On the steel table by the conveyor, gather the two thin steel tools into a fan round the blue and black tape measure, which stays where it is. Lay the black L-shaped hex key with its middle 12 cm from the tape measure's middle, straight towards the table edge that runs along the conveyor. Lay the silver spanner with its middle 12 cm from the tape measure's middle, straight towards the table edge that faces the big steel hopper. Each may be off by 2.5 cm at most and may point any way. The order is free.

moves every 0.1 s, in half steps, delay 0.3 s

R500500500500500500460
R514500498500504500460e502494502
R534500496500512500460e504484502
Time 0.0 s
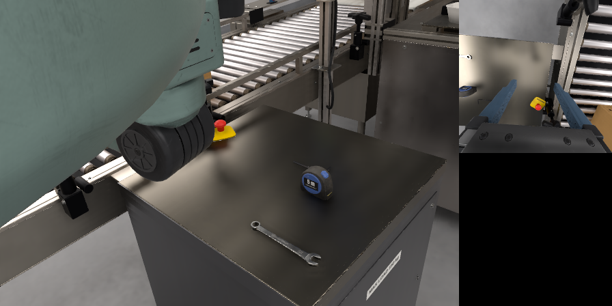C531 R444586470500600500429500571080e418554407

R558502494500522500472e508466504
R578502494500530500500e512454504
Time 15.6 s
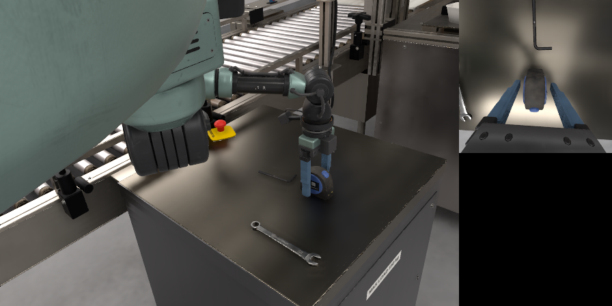C531 R538644437500600500571500571064e464569432

R494414492504500504500
R480420466508500508500
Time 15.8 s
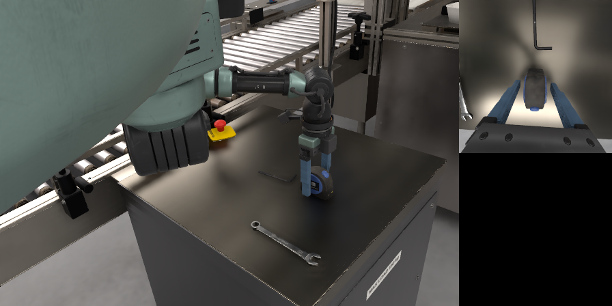C531 R538642437500600500571500571064e464569433

R464438438512500512476
R452468422512500512500e494462498
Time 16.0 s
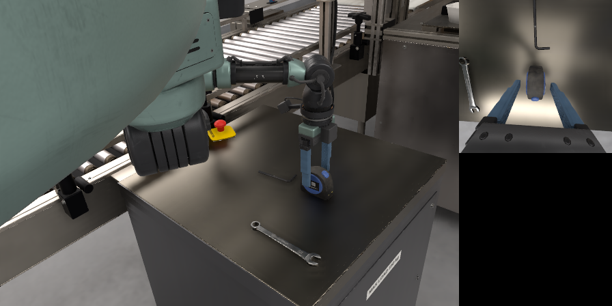C531 R538634437499600501571500571064e463565433

R444494412512500512500e498472498
R442510410510500514500e512488500
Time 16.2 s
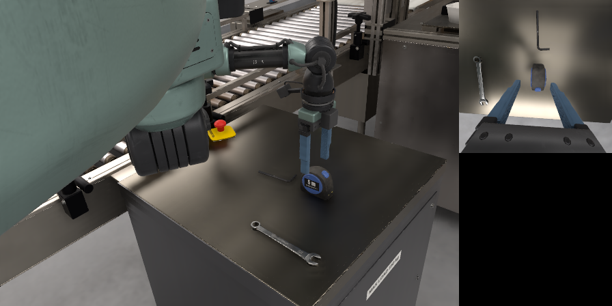C531 R536625433497600504571500571064e463560433

R444520410510500514500e528496502
R448536414512500514500
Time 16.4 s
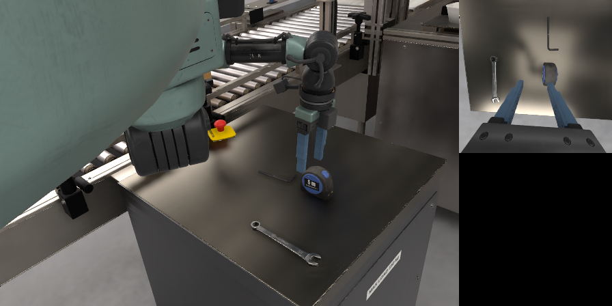C531 R532620425492599509571499570044e462556433

R452550422512500512500
R466562442510500510500
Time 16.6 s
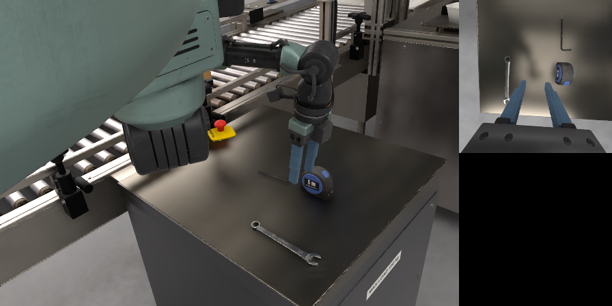C531 R525621415488598513571499570040e463554433

R476566462508500510500
R486560478504500508500
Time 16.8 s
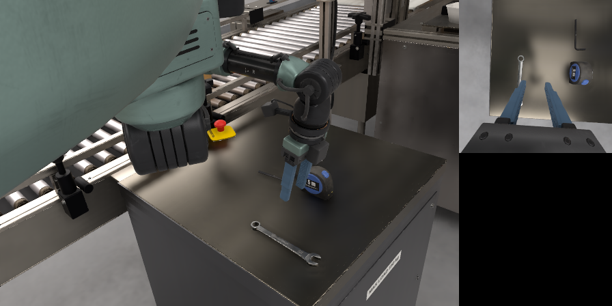C531 R520625405483597518571499570040e467554434

R494548490
R498528498
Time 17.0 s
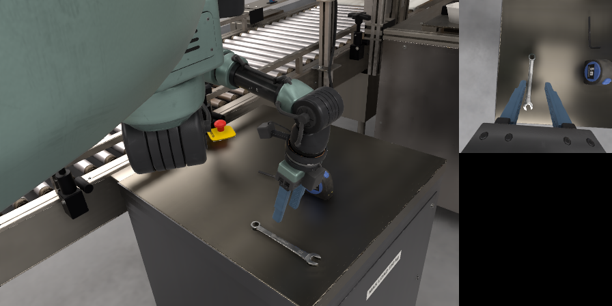C531 R516632399479595522571499570040e474558434

R500508500500500500500
hold
